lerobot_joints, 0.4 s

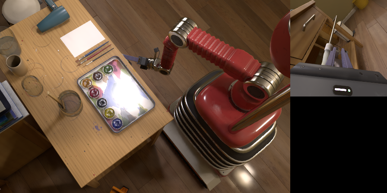R joints -15 91 91 -15 -74 -118, 657 238 486, 82 48 -30, 0 -53 -85, 22. Camera 2 733 2126, 22 -25 -94, -61 -79 7
{"j1.pos": -14.6, "j2.pos": 91.1, "j3.pos": 90.7, "j4.pos": -15.5, "j5.pos": -74.2, "j6.pos": -117.6, "grip.pos": 17}

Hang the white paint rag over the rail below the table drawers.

{"j1.pos": -12.5, "j2.pos": 91.6, "j3.pos": 91.2, "j4.pos": -17.4, "j5.pos": -75.1, "j6.pos": -118.0, "grip.pos": 48}
